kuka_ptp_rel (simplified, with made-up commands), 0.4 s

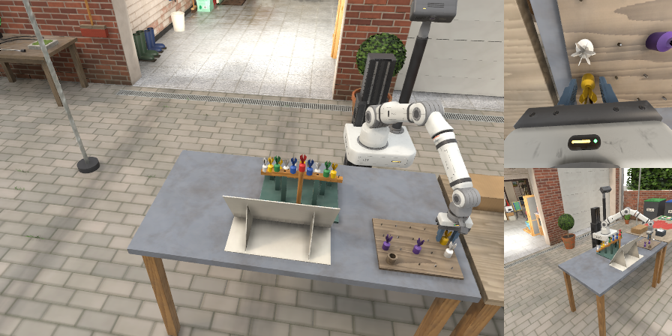R joints -16 53 67 0 59 18, 714 187 39, 0 0 -100, -4 -100 0, 42. Torso joints 422. Base. Camera 1704 -461 1126, -78 -10 -62, -12 99 -1

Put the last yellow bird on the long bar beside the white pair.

PTP_REL {A1 0.01, A2 0.49, A3 -0.10, A4 0.01, A5 -0.36, A6 0.24}
